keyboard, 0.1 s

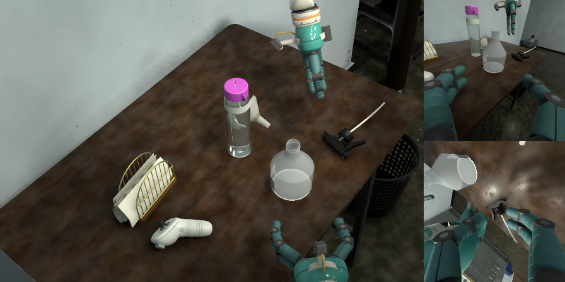R 169 833 891, 16 87 -47, 7 46 88, 42, tips 0 -30 145, 12 29 146, -12 29 146. L 111 879 563, -7 21 98, 100 -1 7, 100, tips 0 59 145, 12 -58 146, -12 -58 146. Camera 963, -6 74 67, 100 8 0

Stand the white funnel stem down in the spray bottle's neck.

R> a8 r1 w2 i3 e6
